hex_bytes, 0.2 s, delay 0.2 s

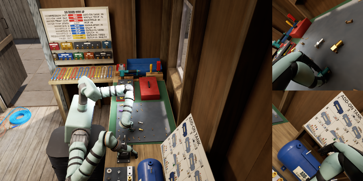R -73 1000 709, 0 100 0, 100 0 5, 81, tips 13 -10 103, 18 89 104, 3 90 105. L -72 1335 1213, 0 100 0, -30 0 -95, 5, tips 13 -26 105, 13 -51 106, 6 -36 62. Base. Camera 1359, -1 60 80, 100 2 0

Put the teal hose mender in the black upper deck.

8008008008008008000008008008008008008008008008008067FC7EB800800800FFF8008008008008008008007FE7ED800800800
